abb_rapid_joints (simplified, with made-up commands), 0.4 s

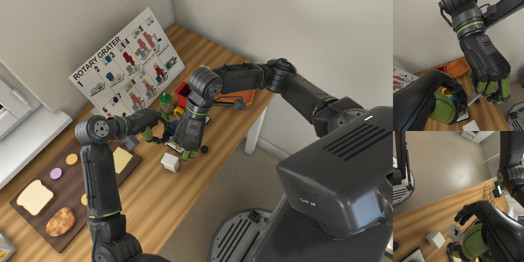R joints 60 32 -49 117 85 -89 -48, 398 -56 245, 33 0 -94, -42 90 -15, 46, tips 15 16 124, 23 77 126, 6 77 125, -10 40 66, -22 39 60. L joints 67 15 -48 77 98 -89 -24, 462 -25 275, -34 -14 -93, -9 99 -12, 14, tips 18 -32 124, 25 -61 126, 8 -60 125, -10 -43 56, -22 -42 51. Torso joints 431. Base. Camera 132 189 1003, 32 -34 -88, -80 -59 -6
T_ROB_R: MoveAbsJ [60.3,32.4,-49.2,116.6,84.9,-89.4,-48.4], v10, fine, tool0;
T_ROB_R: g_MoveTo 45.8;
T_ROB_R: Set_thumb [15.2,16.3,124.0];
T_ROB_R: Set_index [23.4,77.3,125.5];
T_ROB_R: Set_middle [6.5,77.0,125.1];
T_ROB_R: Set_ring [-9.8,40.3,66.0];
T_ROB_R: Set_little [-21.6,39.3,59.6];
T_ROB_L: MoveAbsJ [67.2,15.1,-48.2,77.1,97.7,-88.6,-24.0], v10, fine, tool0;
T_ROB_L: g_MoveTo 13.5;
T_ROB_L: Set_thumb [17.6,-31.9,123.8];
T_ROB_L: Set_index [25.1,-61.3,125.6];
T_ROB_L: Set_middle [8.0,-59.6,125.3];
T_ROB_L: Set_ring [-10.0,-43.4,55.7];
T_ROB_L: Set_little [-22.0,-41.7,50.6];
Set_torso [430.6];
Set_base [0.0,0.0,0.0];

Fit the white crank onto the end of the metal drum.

T_ROB_R: MoveAbsJ [59.7,32.4,-49.6,116.3,84.2,-88.9,-49.1], v20, fine, tool0;
T_ROB_R: Set_thumb [15.3,16.2,124.0];
T_ROB_R: Set_index [23.3,77.5,125.5];
T_ROB_R: Set_middle [6.5,77.1,125.1];
T_ROB_R: Set_ring [-9.8,40.3,66.1];
T_ROB_R: Set_little [-21.3,39.5,59.5];
T_ROB_L: g_MoveTo 0.6;
T_ROB_L: Set_thumb [19.1,-63.1,109.8];
T_ROB_L: Set_index [21.0,-42.3,118.1];
T_ROB_L: Set_middle [5.7,-43.7,116.8];
T_ROB_L: Set_ring [-10.1,-43.6,55.6];
T_ROB_L: Set_little [-21.4,-41.7,51.4];
